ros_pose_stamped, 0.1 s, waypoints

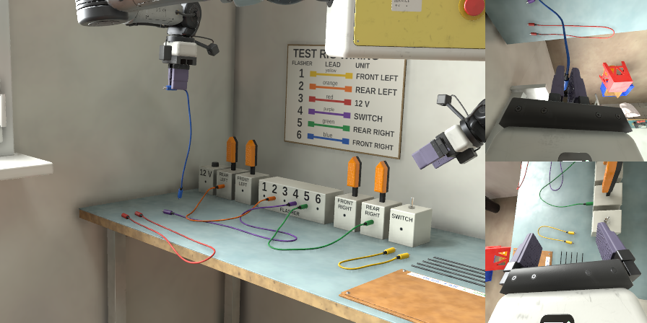R 239 -119 227, 41 68 -61, 80 -59 -12, 94. L 442 455 369, -3 5 -100, -90 -44 0, 11. Base. Camera -1182 351 456, 99 -4 -17, -3 -100 2
right_pose: {position: {x: 0.2393, y: -0.1189, z: 0.2266}, orientation: {x: -0.811, y: -0.381, z: -0.369, w: 0.246}}
right_gripper: {position: 0.0940}
left_pose: {position: {x: 0.4417, y: 0.4549, z: 0.3692}, orientation: {x: -0.847, y: 0.531, z: 0.025, w: 0.015}}
left_gripper: {position: 0.0106}
base: {forward: 0.0000, left: 0.0000, turn_left: 0.000}

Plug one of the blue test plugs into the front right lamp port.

right_pose: {position: {x: 0.2393, y: -0.1188, z: 0.2266}, orientation: {x: -0.813, y: -0.383, z: -0.365, w: 0.245}}
left_pose: {position: {x: 0.4416, y: 0.4550, z: 0.3693}, orientation: {x: -0.849, y: 0.527, z: 0.025, w: 0.015}}
left_gripper: {position: 0.0000}
base: {forward: 0.0001, left: 0.0001, turn_left: 0.000}
